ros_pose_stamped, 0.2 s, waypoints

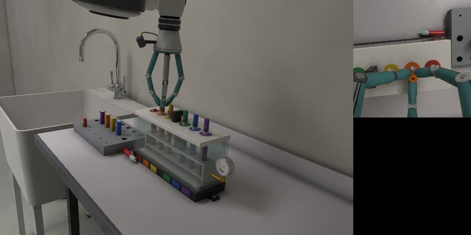R 532 -377 191, -1 4 -100, 77 64 2, 7, tips 0 -9 199, 9 6 198, -9 6 198. Base. Camera -109 -895 411, 77 56 -30, 60 -80 5
pose: {position: {x: 0.5323, y: -0.3775, z: 0.1911}, orientation: {x: -0.425, y: -0.905, z: -0.018, w: 0.013}}
gripper: {position: 0.0072}
thumb: {thumb_x: 0.0000, thumb_y: -0.0087, thumb_z: 0.1988}
index: {index_x: 0.0091, index_y: 0.0056, index_z: 0.1981}
middle: {middle_x: -0.0089, middle_y: 0.0057, middle_z: 0.1982}
base: {forward: 0.0000, left: 0.0000, turn_left: 0.000}

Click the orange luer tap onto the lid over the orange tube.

pose: {position: {x: 0.5310, y: -0.3776, z: 0.1745}, orientation: {x: -0.425, y: -0.905, z: -0.017, w: 0.015}}
gripper: {position: 0.0000}
thumb: {thumb_x: 0.0000, thumb_y: 0.0033, thumb_z: 0.1938}
index: {index_x: -0.0092, index_y: -0.0033, index_z: 0.1905}
middle: {middle_x: 0.0067, middle_y: -0.0032, middle_z: 0.1917}
base: {forward: -0.0001, left: 0.0001, turn_left: 0.000}
